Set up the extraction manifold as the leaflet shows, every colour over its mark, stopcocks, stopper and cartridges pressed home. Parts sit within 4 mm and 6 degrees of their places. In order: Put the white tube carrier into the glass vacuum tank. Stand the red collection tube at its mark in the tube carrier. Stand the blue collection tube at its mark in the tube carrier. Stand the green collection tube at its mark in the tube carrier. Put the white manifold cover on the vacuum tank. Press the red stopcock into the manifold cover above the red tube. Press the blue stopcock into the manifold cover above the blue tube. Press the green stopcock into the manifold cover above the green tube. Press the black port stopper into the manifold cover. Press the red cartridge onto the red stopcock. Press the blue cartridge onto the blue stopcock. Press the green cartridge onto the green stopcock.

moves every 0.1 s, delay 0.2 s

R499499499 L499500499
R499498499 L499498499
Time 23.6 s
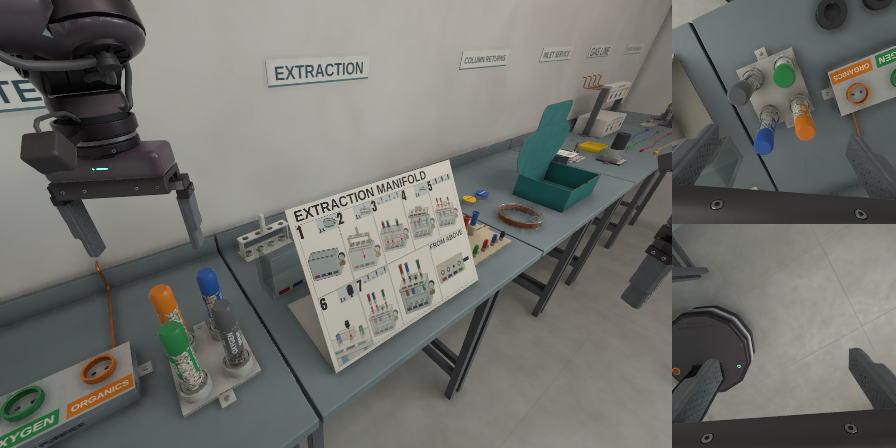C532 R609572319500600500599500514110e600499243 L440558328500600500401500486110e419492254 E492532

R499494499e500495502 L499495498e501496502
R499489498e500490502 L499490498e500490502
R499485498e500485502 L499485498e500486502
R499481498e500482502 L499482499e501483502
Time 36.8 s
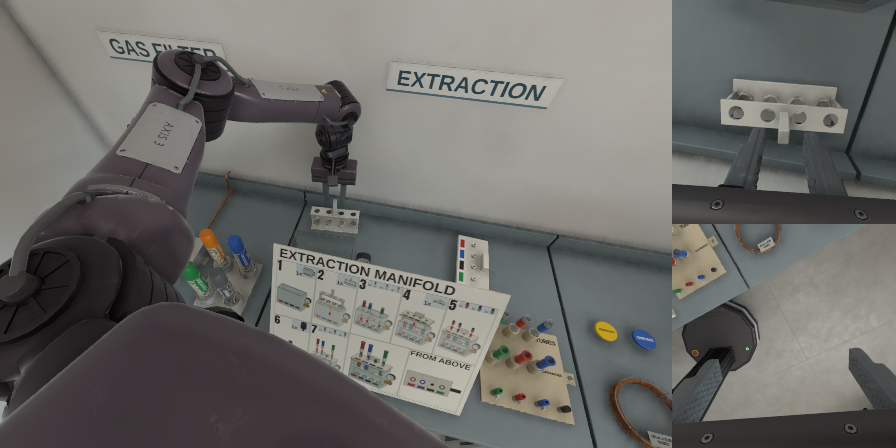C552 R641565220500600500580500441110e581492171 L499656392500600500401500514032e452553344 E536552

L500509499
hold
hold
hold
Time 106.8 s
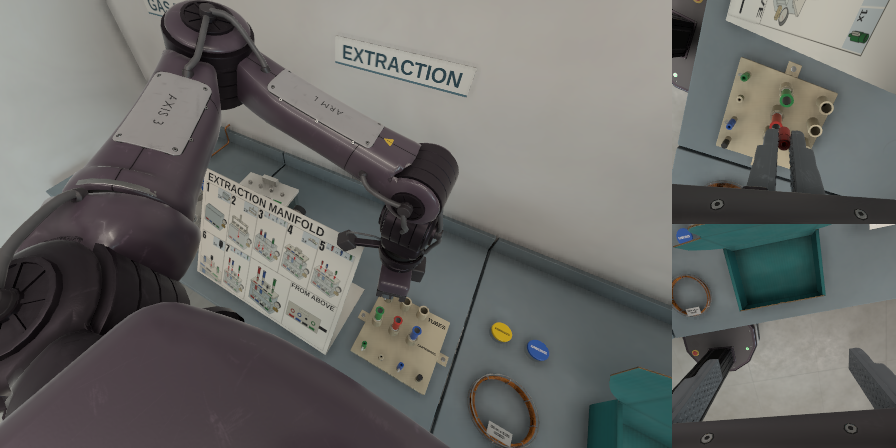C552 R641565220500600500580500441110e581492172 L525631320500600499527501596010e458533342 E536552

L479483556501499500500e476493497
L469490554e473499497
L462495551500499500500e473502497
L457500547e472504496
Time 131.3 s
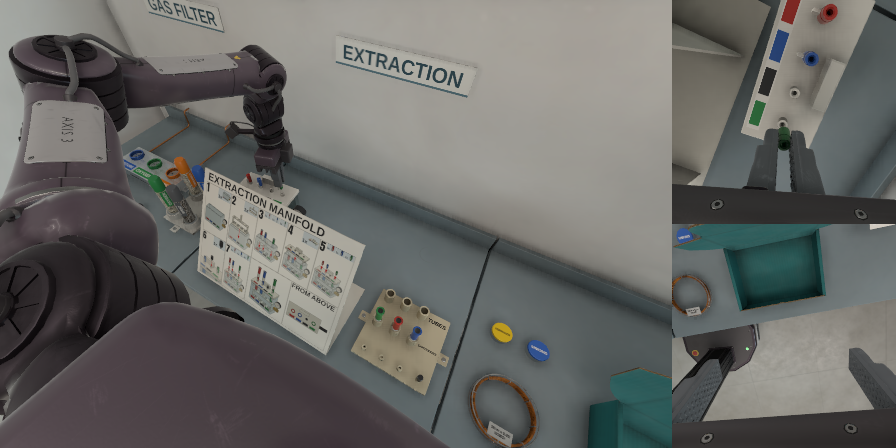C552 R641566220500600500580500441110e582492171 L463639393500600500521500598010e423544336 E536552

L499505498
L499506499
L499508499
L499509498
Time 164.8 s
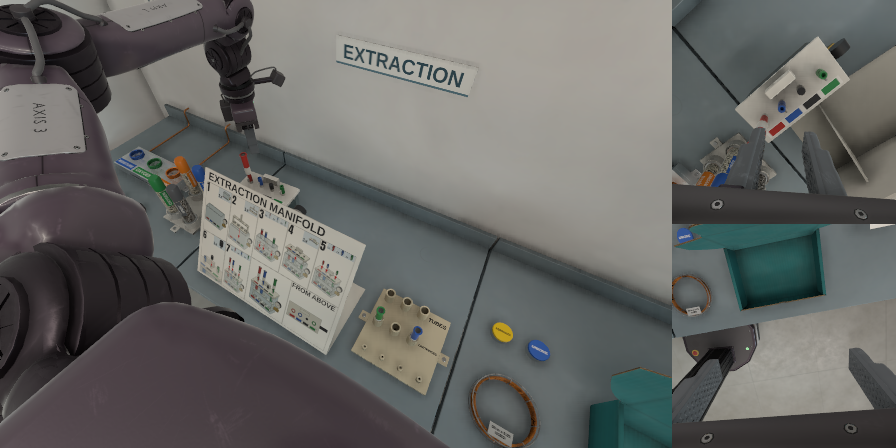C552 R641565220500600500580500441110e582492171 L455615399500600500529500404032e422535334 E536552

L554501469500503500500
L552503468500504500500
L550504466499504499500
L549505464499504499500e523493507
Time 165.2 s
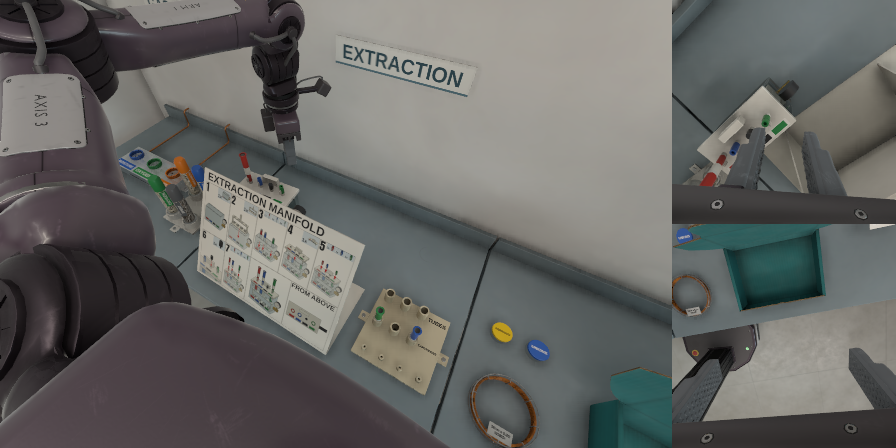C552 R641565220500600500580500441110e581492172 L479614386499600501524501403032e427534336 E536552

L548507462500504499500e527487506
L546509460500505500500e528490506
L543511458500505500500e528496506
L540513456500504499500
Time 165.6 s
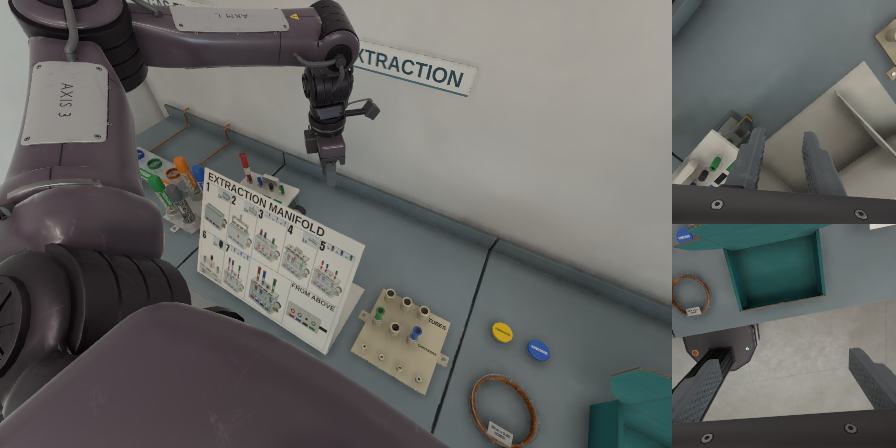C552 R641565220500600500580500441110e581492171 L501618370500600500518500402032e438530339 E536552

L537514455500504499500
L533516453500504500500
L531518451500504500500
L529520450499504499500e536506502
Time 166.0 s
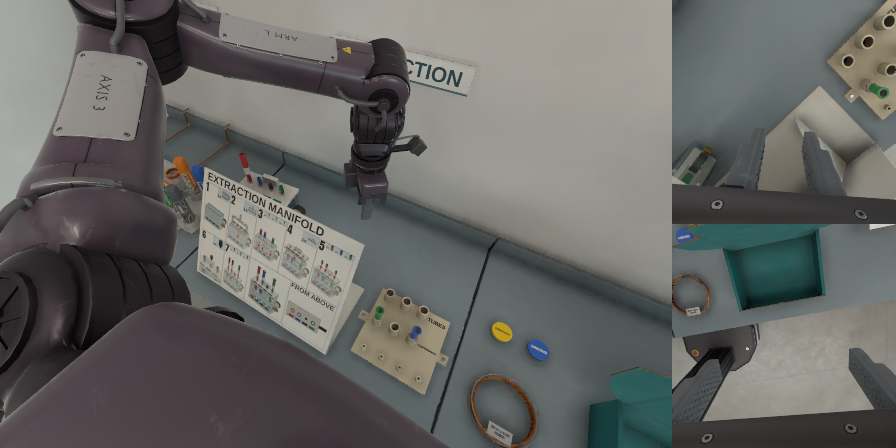C552 R641565220500600500580500441110e581492172 L519624350500600501511501401032e451531341 E536552

L526522449499504499500
L524524450500504499500
L523526451500504499500
L522531454500503500500
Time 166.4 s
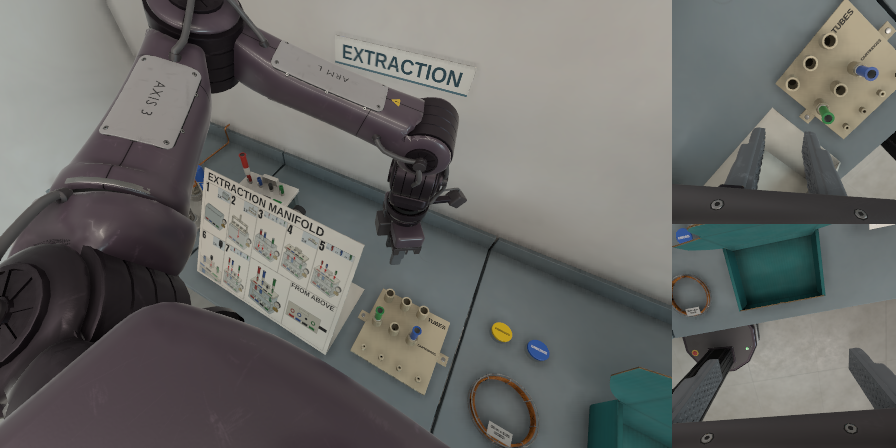C552 R641566220500600500580500441110e581492172 L532633327500600500505500400032e468535342 E536552

L520535459500503500500
L515538468
L509538479500502499500
L503533490
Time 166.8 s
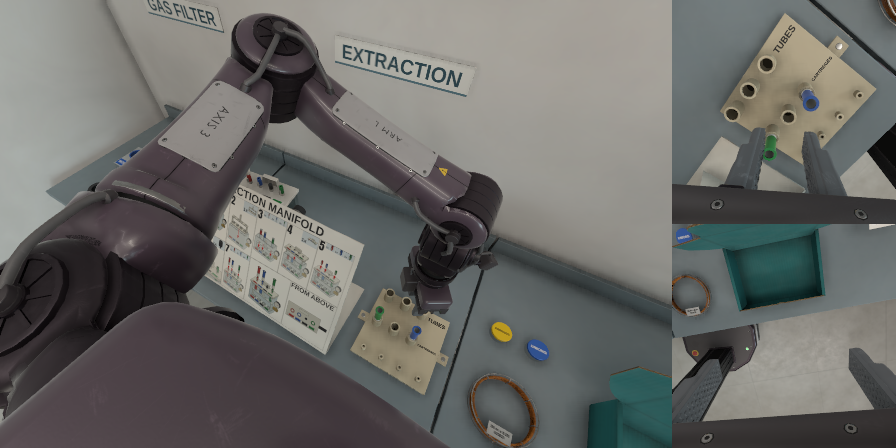C552 R640566220500600500580500441110e581492172 L541648308499600500500500400032e486545338 E536552

L499527497
L498523500
L498519500
L499513500
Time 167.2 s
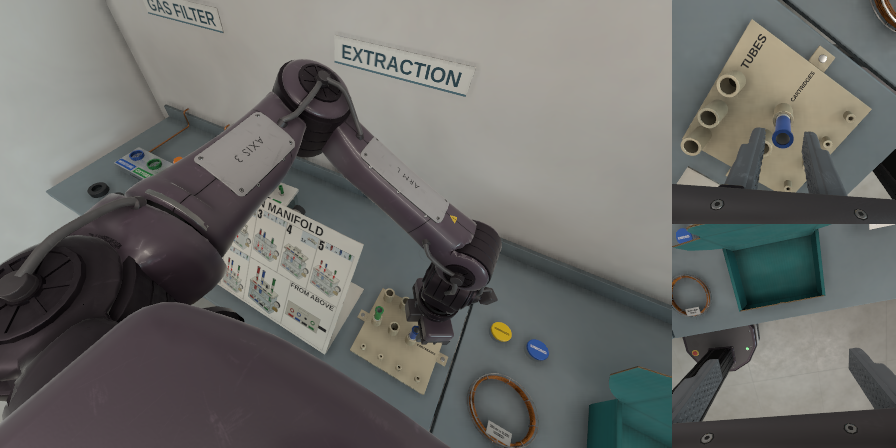C552 R640565220500600500580500441110e581492172 L543663304500600500498500400032e490554336 E536552

L499507500
hold
hold
hold
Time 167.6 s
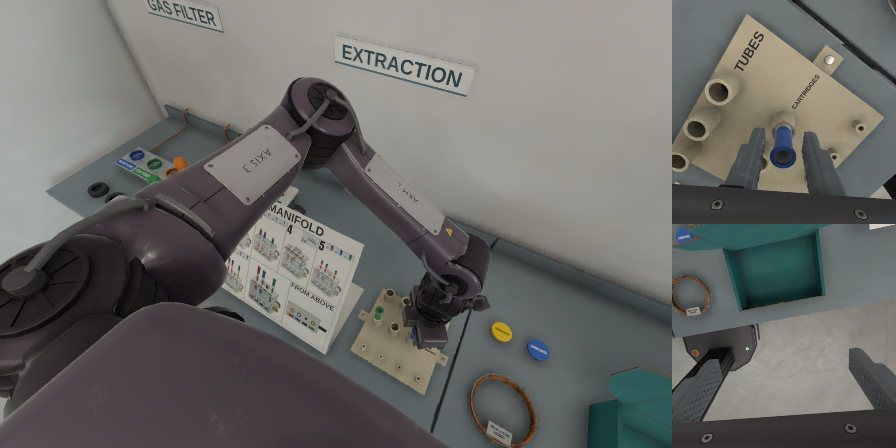C552 R640566220500600500580500441110e581492172 L543668304500600500498500400032e491557336 E536552

hold
hold
L498500501
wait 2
L498499500500500500468
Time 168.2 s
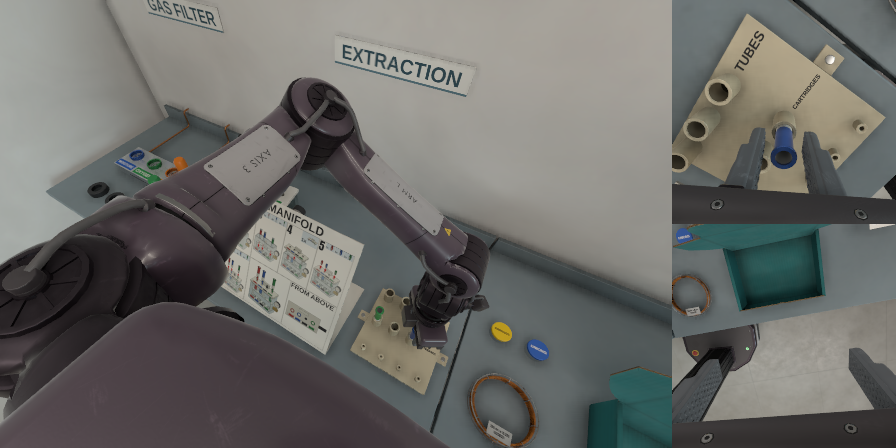C552 R640566220500600500580500441110e581492172 L543668304500600500498500400032e490557336 E536552

hold
hold
hold
hold
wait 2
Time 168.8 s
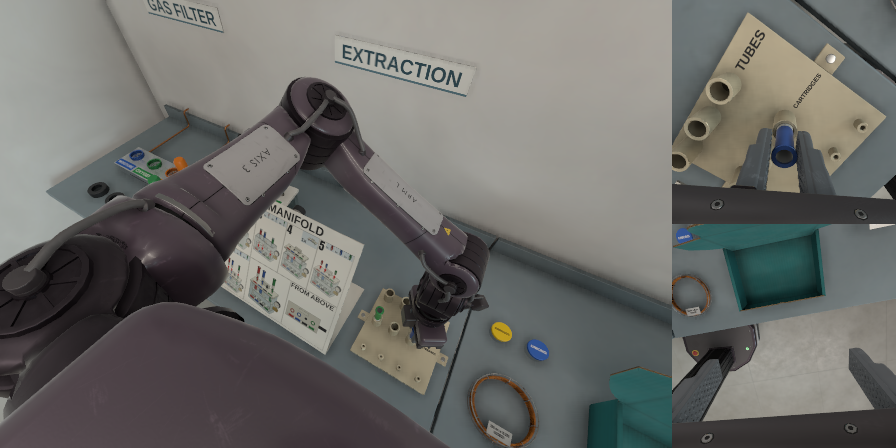C552 R640566220500600500580500441110e581492172 L543668304500600500498500400019e490556336 E536552

L499498500
L499495500
L498487500
L498478500
L497468502
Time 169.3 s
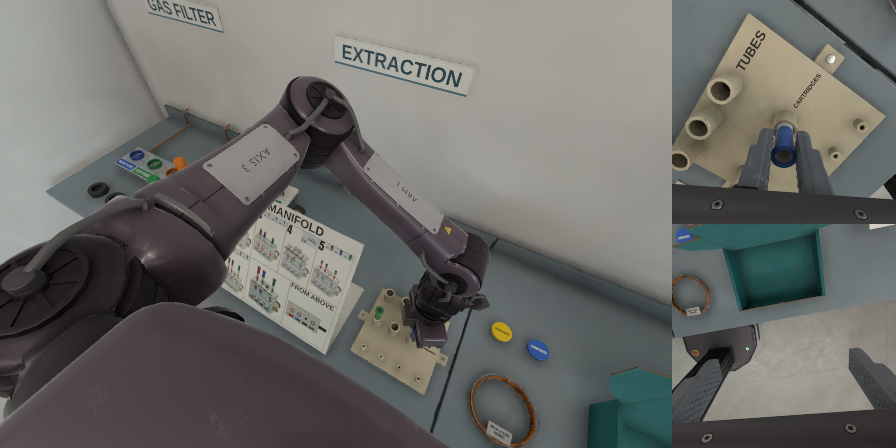C552 R640566220500600500580500441110e581492172 L543666304500600500498500400019e490555336 E536552

L496461506
L490458517
L484458530
L480462540499499500500
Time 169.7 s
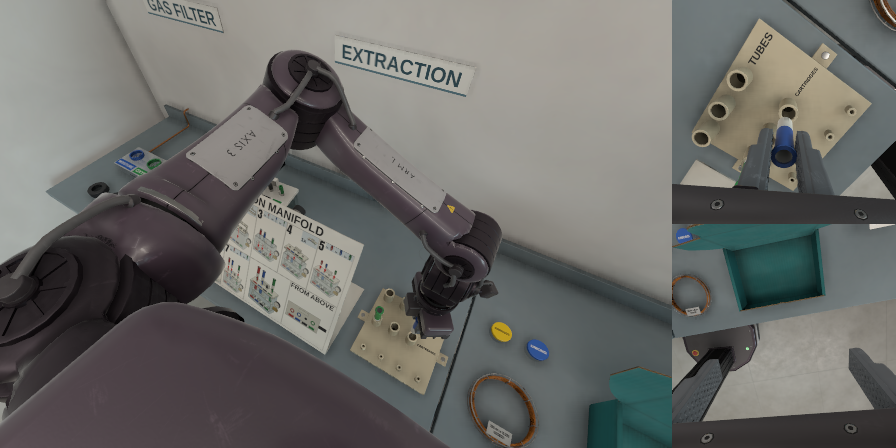C552 R640566220500600500580500441110e581492172 L542651307500600500498500400019e483545339 E536552

L477467546
L476471549500499500500
L475474550
L473476550500499501500
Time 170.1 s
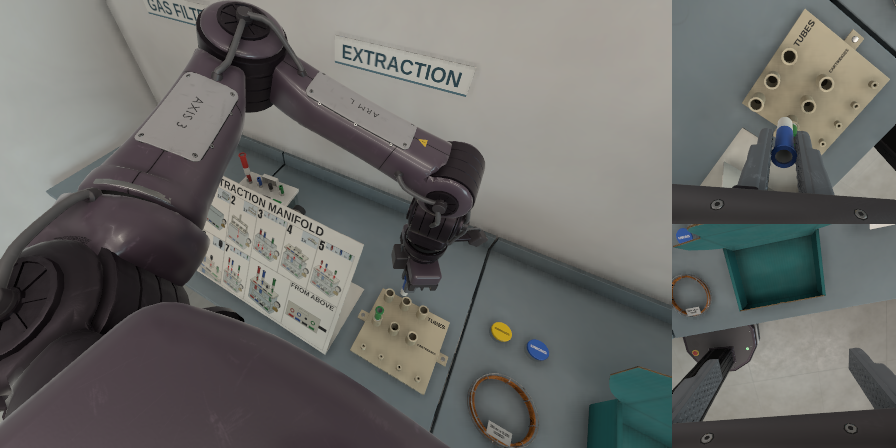C552 R640565220500600500580500441110e581492172 L534635325501600500499500400019e465536342 E536552

L472478550
L469481549501499500500e472492497
L464483547501499500500e473493496
L461485545e474495495
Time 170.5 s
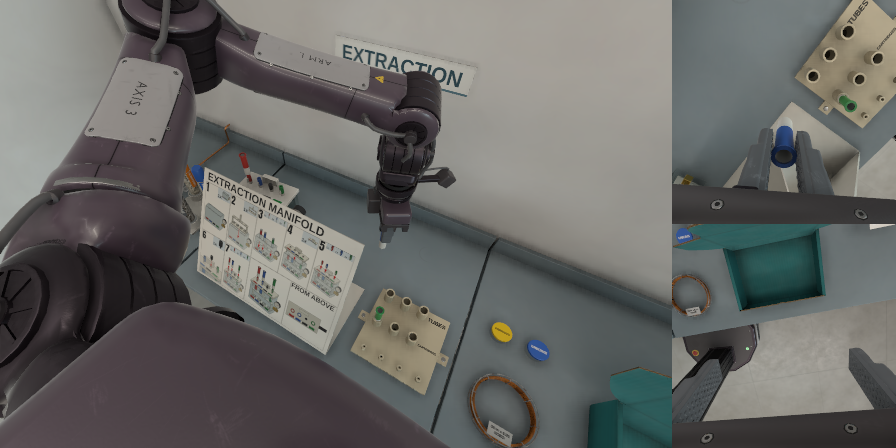C552 R641566220500600500580500441110e581492172 L522625348500600499501499400019e450532342 E536552

L458487543500499500500
L454489541
L452491539501499501500
L451493535
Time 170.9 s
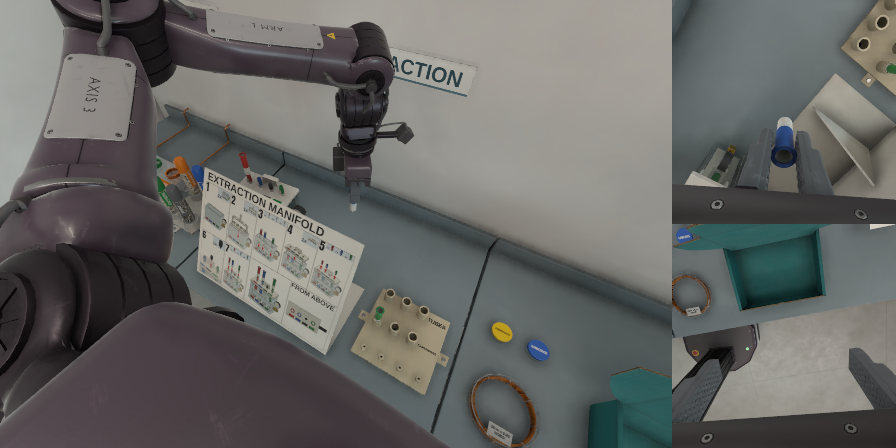C552 R641565220500600500580500441110e581492171 L505618368501600499502499400019e437531339 E536552

L449495532500499500500
L447497530500499500500e483502494
L445499528e485501494
L445500527501499500500e487504495
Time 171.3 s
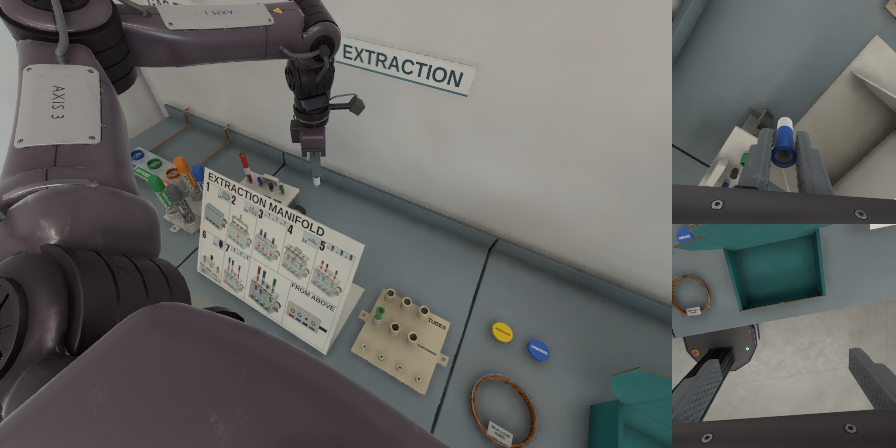C552 R641565220500600500580500441110e581492171 L483616384501600499504499400019e427532336 E536552

L445503525e491505497
L449508522
L456512520
L469516513500499501500
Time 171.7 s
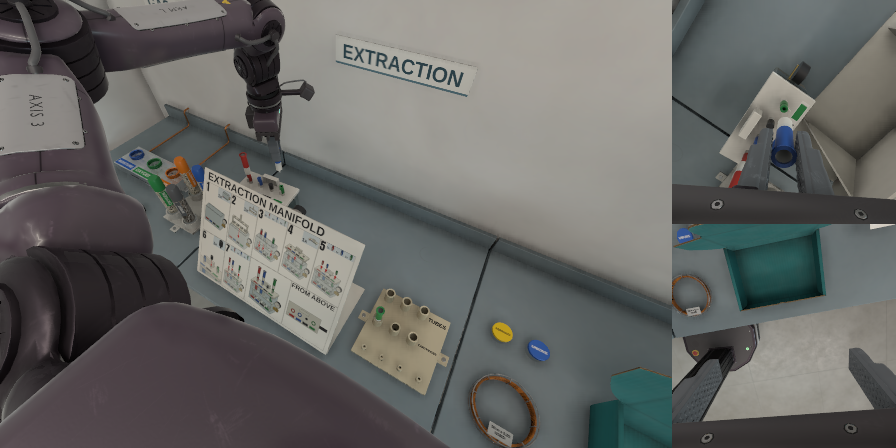C552 R641565220500600500580500441110e582492171 L459617397501600500505500400019e422535334 E536552

L485518506
L495513501
L499507499
hold
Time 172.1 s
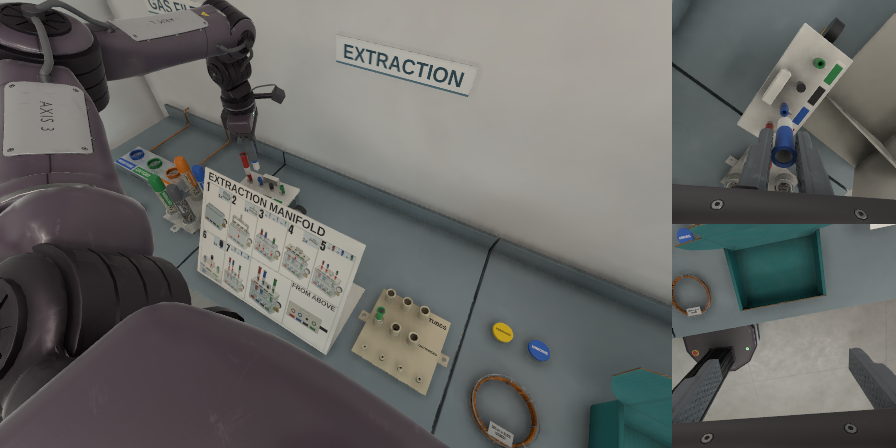C552 R641565220500600500580500441110e582492171 L447625402500600499505499400019e422537334 E536552

hold
hold
hold
hold
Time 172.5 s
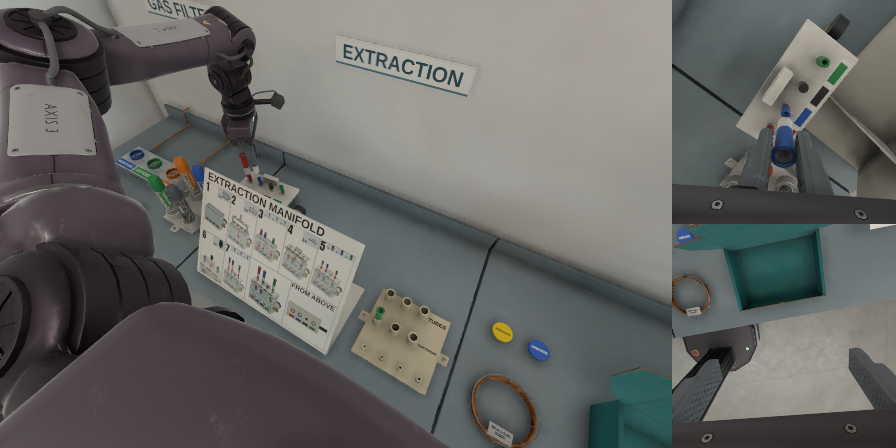C552 R641565220500600500580500441110e582492171 L447626402500600500506500400019e422538335 E536552

hold
L501499498
L501499497
L501499497
hold
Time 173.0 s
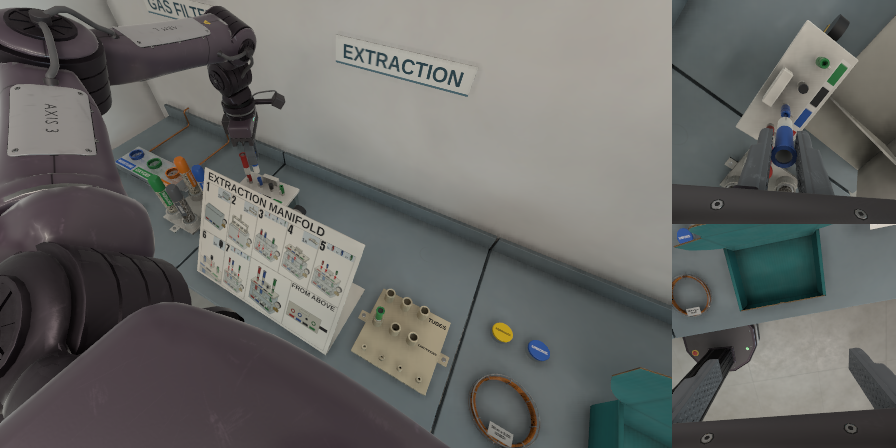C552 R641565220500600500580500441110e582492171 L448626402500600500505500400019e422538334 E536552

hold
L500502499
L500505499
L500506499
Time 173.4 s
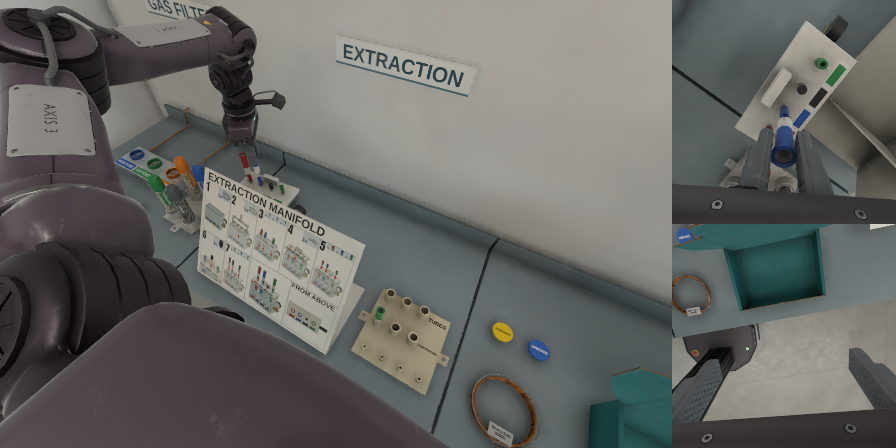C552 R641565220500600500580500441110e582492171 L448626402500600500506500400019e422538335 E536552

L499506499
L499507498
L498509498e501508502
L497511498
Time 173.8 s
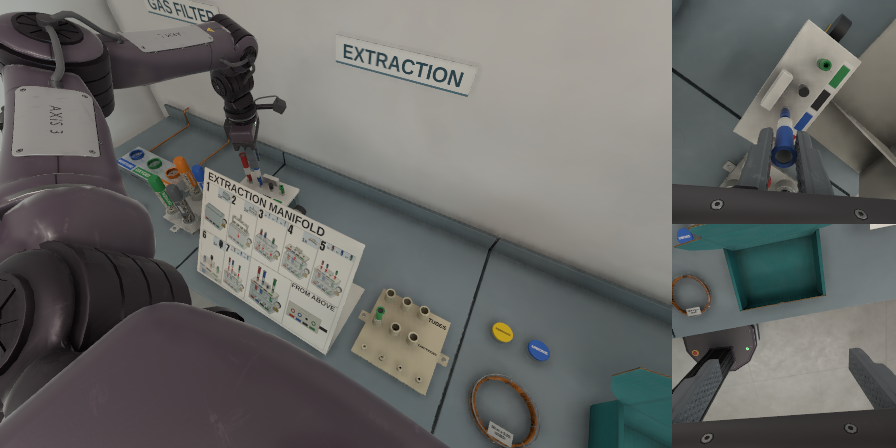C552 R641565220500600500580500441110e582492171 L448629402500600500506500400019e422539335 E536552

L496514498500500500500
L495517498
L495518499
hold
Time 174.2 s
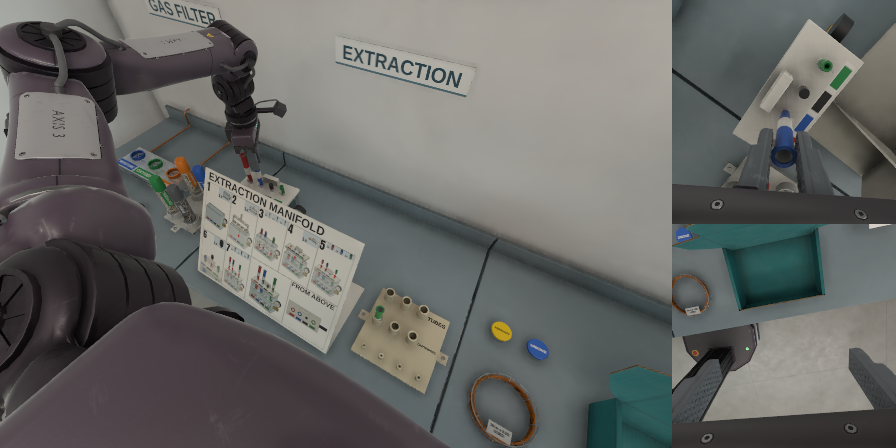C552 R641566221500600500580500441110e582492173 L447631403500600501505501400019e422541337 E536552

L494517498
hold
hold
L497508499
L499501499498500501510
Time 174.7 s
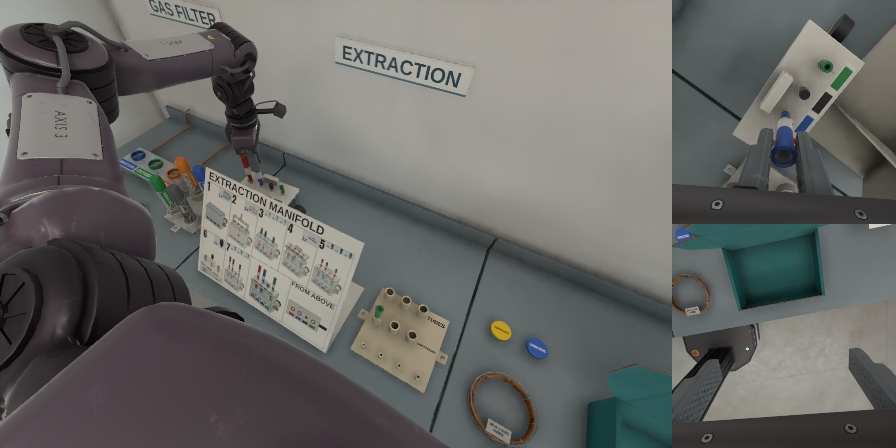C551 R641566221500600500580501441110e582492174 L447631404501600502505502400019e422541337 E536552

L500499499499500500508
hold
hold
hold
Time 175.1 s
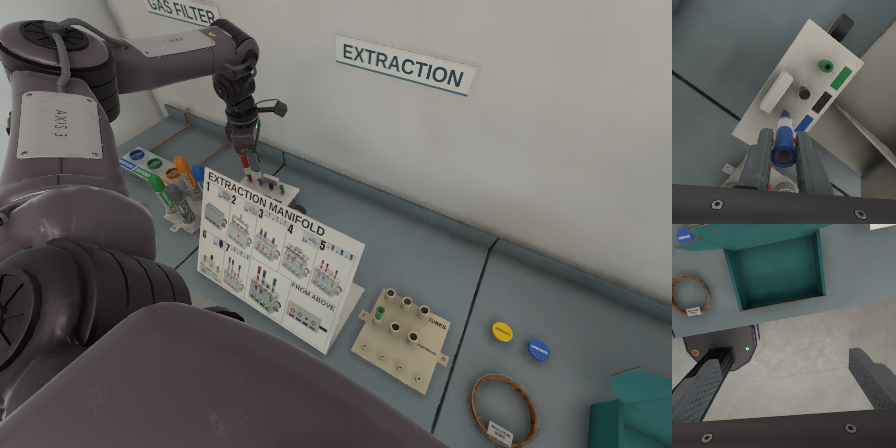C552 R641565220500600500580500441110e582492171 L448631402500600500505500400019e422541335 E536552

hold
hold
L500497499
L499493499
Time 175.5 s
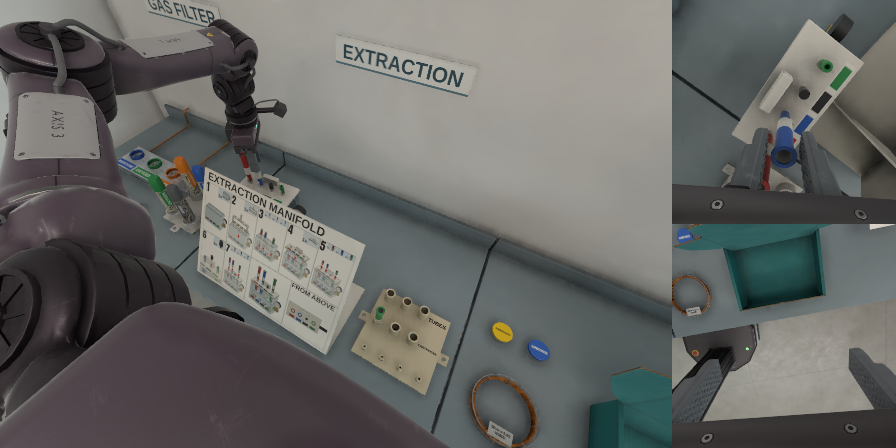C552 R641565220500600500580500441110e582492171 L448631402500600500505500400027e422541335 E536552

L499483498
L501474497500500500505
L508469493500501500500
L516469488500502500500
